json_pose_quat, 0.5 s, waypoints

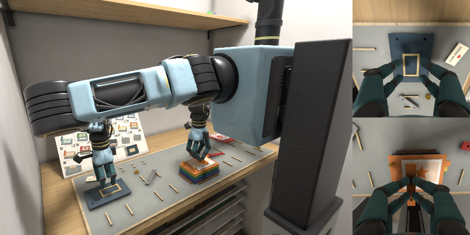R 295 18 105, 0 -1 -100, -1 -100 1, 3, tips 19 -10 129, 19 9 130, -19 9 130, -19 -10 130. L 405 382 74, 0 0 -100, 100 0 0, 36, tips 18 26 131, 19 -26 131, -19 -26 131, -19 26 131. Base. Camera -256 520 501, 78 -55 -29, -58 -82 -1
{"right": {"position": [0.295, 0.018, 0.105], "rotation": [0.005, 1.000, -0.005, -0.001], "gripper": 0.003, "thumb": [0.019, -0.010, 0.129], "index": [0.019, 0.009, 0.130], "middle": [-0.019, 0.009, 0.130], "ring": [-0.019, -0.010, 0.130]}, "left": {"position": [0.405, 0.382, 0.074], "rotation": [0.001, 0.708, 0.706, 0.000], "gripper": 0.036, "thumb": [0.018, 0.026, 0.131], "index": [0.019, -0.026, 0.131], "middle": [-0.019, -0.026, 0.131], "ring": [-0.019, 0.026, 0.131]}, "base": [0.000, 0.000, 0.000]}

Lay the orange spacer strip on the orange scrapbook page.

{"right": {"position": [0.290, 0.045, 0.105], "rotation": [0.000, 1.000, -0.004, -0.001], "gripper": 0.001, "thumb": [0.019, 0.008, 0.119], "index": [0.019, -0.019, 0.111], "middle": [-0.019, -0.019, 0.111], "ring": [-0.019, 0.020, 0.110]}, "left": {"position": [0.405, 0.381, 0.074], "rotation": [0.001, 0.708, 0.707, 0.001]}}
